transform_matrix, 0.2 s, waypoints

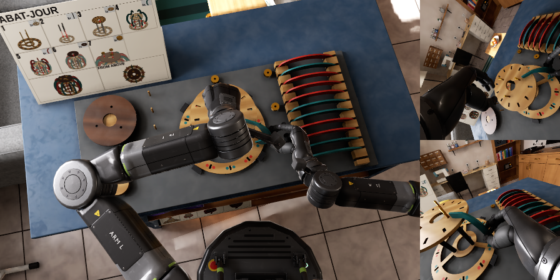R 440 34 110, 32 72 -62, 92 -39 3, 8, tips 16 34 125, 25 57 126, 7 58 126, -10 43 56, -22 41 51. L 449 176 281, 5 26 -97, -98 18 0, 20, tips 15 -30 124, 23 -64 125, 6 -64 125, -10 -40 66, -21 -39 59. Base. Camera 138 190 1165, 27 1 -96, 0 -100 -1
right matrix: 0.216 0.921 0.323 0.440 0.579 -0.388 0.717 0.034 0.786 0.032 -0.617 0.110; gripper: 0.008; thumb: 0.016 0.034 0.125; index: 0.025 0.057 0.126; middle: 0.007 0.058 0.126; ring: -0.010 0.043 0.056; little: -0.022 0.041 0.051
left matrix: -0.177 -0.983 0.049 0.449 -0.949 0.183 0.257 0.176 -0.262 -0.001 -0.965 0.281; gripper: 0.020; thumb: 0.015 -0.030 0.124; index: 0.023 -0.064 0.125; middle: 0.006 -0.064 0.125; ring: -0.010 -0.040 0.066; little: -0.021 -0.039 0.059
base: 0.000 0.000 0.000

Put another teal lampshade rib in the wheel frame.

right matrix: 0.216 0.921 0.324 0.440 0.578 -0.388 0.718 0.034 0.787 0.032 -0.617 0.111; gripper: 0.015; thumb: 0.016 0.032 0.125; index: 0.024 0.061 0.126; middle: 0.007 0.062 0.126; ring: -0.010 0.041 0.062; little: -0.022 0.040 0.055
left matrix: -0.177 -0.983 0.050 0.449 -0.949 0.183 0.258 0.176 -0.263 -0.002 -0.965 0.282; index: 0.023 -0.064 0.126; middle: 0.006 -0.065 0.126; little: -0.022 -0.039 0.059
